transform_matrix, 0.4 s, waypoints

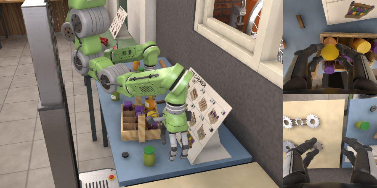R 297 -569 240, 0 0 -100, 0 100 0, 66, tips 18 -41 147, 18 41 147, -18 41 147, -18 -41 147. L 368 -8 124, 0 1 -100, -16 -99 -1, 28, tips 19 22 145, 18 -22 145, -18 -20 145, -18 21 145. Base. Camera 31 -1246 841, 20 85 -48, 97 -23 -1
right matrix: -1.000 0.000 0.002 0.297 0.000 1.000 0.001 -0.569 -0.002 0.001 -1.000 0.240; gripper: 0.066; thumb: 0.018 -0.041 0.147; index: 0.018 0.041 0.147; middle: -0.018 0.041 0.147; ring: -0.018 -0.041 0.147
left matrix: 0.986 -0.164 0.002 0.368 -0.164 -0.986 0.005 -0.008 0.001 -0.005 -1.000 0.124; gripper: 0.028; thumb: 0.019 0.022 0.145; index: 0.018 -0.022 0.145; middle: -0.018 -0.020 0.145; ring: -0.018 0.021 0.145
base: 0.000 0.000 0.000

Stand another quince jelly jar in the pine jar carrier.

right matrix: -1.000 0.000 0.000 0.297 0.000 1.000 0.000 -0.569 0.000 0.000 -1.000 0.240; thumb: 0.018 -0.040 0.147
left matrix: 0.989 -0.150 0.000 0.368 -0.150 -0.989 0.002 -0.008 0.000 -0.002 -1.000 0.089; gripper: 0.013; thumb: 0.018 0.001 0.137; index: 0.019 0.007 0.132; middle: -0.017 0.006 0.133; ring: -0.017 -0.005 0.134
